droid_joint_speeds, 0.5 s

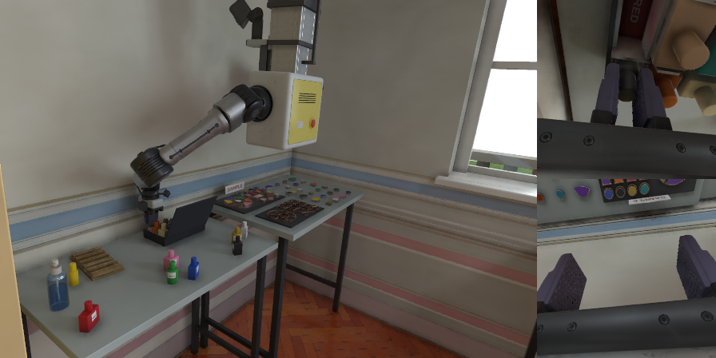R joints 121 73 -84 140 -57 105 -109, 281 -300 1420, 0 0 -100, 0 100 0, 94. L joints 31 52 -66 96 53 -70 130, 417 326 907, 0 0 -100, -100 5 0, 17. Torso joints 560. Base. Camera -643 1210 1476, 48 -84 -26, -85 -52 7

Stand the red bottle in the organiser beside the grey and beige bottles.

[0.00, 0.00, 0.00, 0.00, 0.00, 0.00, 0.00, 0.00, 0.00, 0.01, 0.00, 0.02, 0.01, -0.01, 0.00, 0.66, 0.000, 0.000, 0.000, 0.000]
